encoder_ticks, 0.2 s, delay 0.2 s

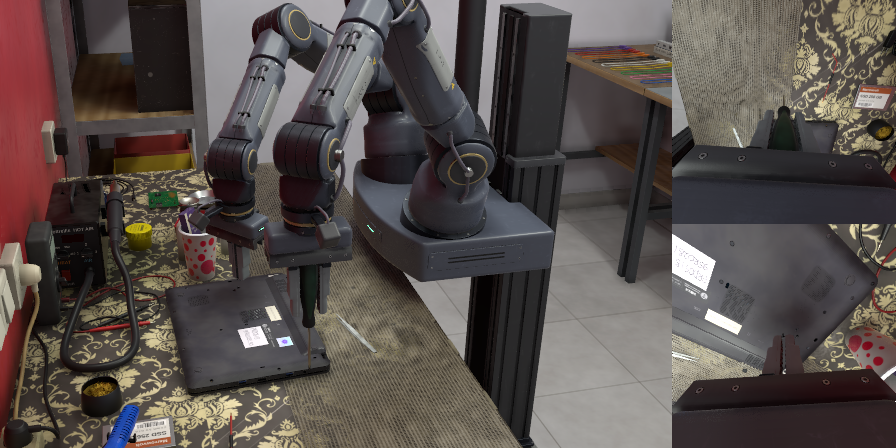R joints -35 72 12 67 -32 64 18, 449 150 72, -4 -9 -100, 68 -73 4, 4. L joints -5 31 -61 88 16 60 36, 396 506 194, 0 0 -100, 100 0 0, 26. Torso joints 498. Base. Camera 588 1452 747, -22 -89 -41, -97 23 1
1653,2870,2182,2815,1682,2776,2253,4,1989,2405,1356,3052,2227,2730,2461,26,498,0,0,2048

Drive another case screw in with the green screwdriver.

1656,2918,2231,2736,1608,2857,1912,6,1989,2405,1356,3052,2227,2730,2461,0,498,0,0,2048
